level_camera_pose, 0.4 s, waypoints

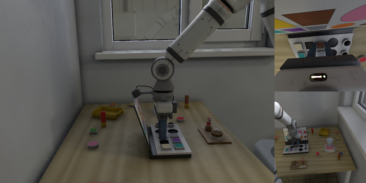R 79 342 735, 0 100 0, -3 0 100, 28. Base. Camera 377, -1 25 97, 100 2 0
R520585434500600500497500600028 B500500500

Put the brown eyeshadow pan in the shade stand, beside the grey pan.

R520583434500600500497500600043
